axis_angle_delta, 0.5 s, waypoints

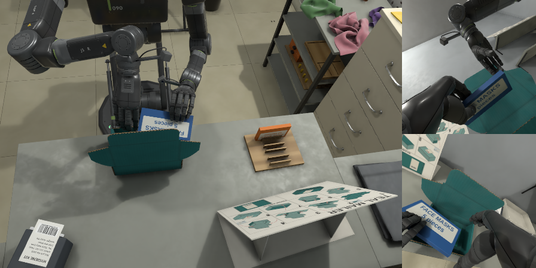R 515 -3 1006, -10 2 -99, 97 -20 -11, 96, tips 15 -12 123, 21 104 124, 4 106 126, -13 106 122, -28 102 103. L 516 115 948, 92 -29 -26, -23 13 -96, 8, tips 15 -35 124, 21 -59 125, 4 -58 125, -13 -57 121, -28 -56 109. Base. Camera 1074 31 1800, -49 16 -86, 16 98 9

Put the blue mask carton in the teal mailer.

right position: 0.0 -0.1 -2.9; rotation: -0.13 -0.97 0.19 0.2; thumb: 0.0 0.1 0.1; index: 0.0 0.0 0.0; middle: 0.0 0.0 0.0; ring: 0.0 0.0 0.0; little: 0.0 0.1 0.0
left position: -1.8 -7.6 0.6; rotation: -0.21 -0.81 0.55 12.2; gripper: 0.0; thumb: -0.1 -2.1 -0.9; index: -0.1 1.2 -0.5; middle: 0.0 0.5 -0.2; ring: 0.0 0.2 -0.1; little: 0.0 0.1 0.0
base: 0.0 0.0 0.0
